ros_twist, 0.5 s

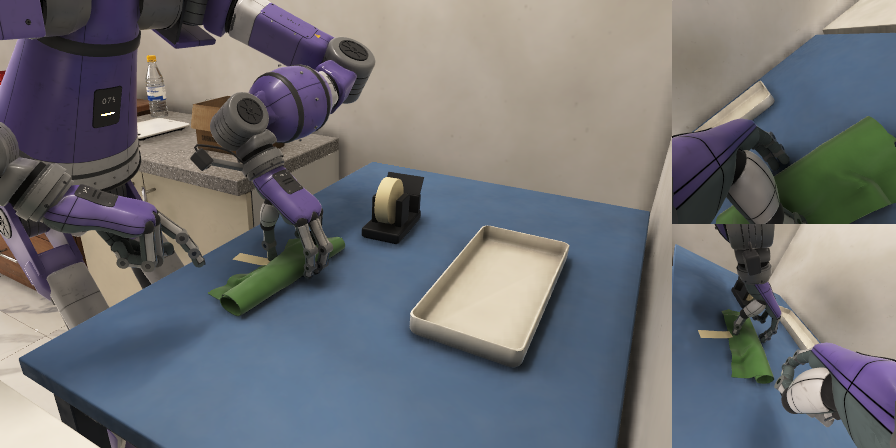R 364 -200 78, 12 12 -99, 68 71 17, 0, tips 33 78 94, 29 109 121, 5 40 64, -10 38 59. L 420 12 23, -1 0 -100, -100 3 1, 62, tips 15 -8 124, 24 -85 125, 6 -85 125, -10 -40 66. Base. Camera 848 -525 396, -49 76 -42, 84 54 0

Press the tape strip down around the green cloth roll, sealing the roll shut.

right_twist: {linear: {x: 0.000, y: 0.000, z: 0.000}, angular: {x: 0.00, y: 0.00, z: 0.00}}
right_gripper: {position: 0.000}
right_thumb: {thumb_x: 0.000, thumb_y: 0.000, thumb_z: 0.000}
right_index: {index_x: 0.000, index_y: 0.000, index_z: 0.000}
right_middle: {middle_x: 0.000, middle_y: 0.000, middle_z: 0.000}
right_ring: {ring_x: 0.000, ring_y: 0.000, ring_z: 0.000}
left_twist: {linear: {x: 0.000, y: 0.001, z: -0.008}, angular: {x: 0.00, y: 0.00, z: 0.00}}
left_gripper: {position: 0.045}
left_thumb: {thumb_x: 0.000, thumb_y: -0.011, thumb_z: 0.000}
left_index: {index_x: 0.000, index_y: 0.017, index_z: 0.000}
left_middle: {middle_x: 0.000, middle_y: 0.016, middle_z: 0.000}
left_ring: {ring_x: 0.000, ring_y: 0.000, ring_z: 0.000}
cmd_vel: {linear: {x: 0.000, y: 0.000}, angular: {z: 0.000}}
